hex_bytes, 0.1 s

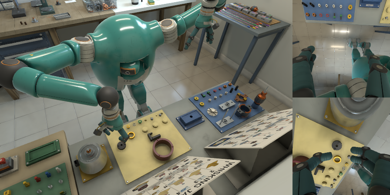R -121 630 377, -1 100 0, -82 -1 57, 40, tips 0 -29 129, 12 28 131, -12 28 130. L 273 435 803, 0 100 0, -89 0 -46, 126, tips 0 75 145, 12 -74 147, -12 -74 147. Base. Camera 709, 1 72 69, 100 -1 0

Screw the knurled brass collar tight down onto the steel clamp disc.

74479C86F7FA7FC5E8AE2800800800800800800800800800800800800800800800000800800800800800800800800800800800800
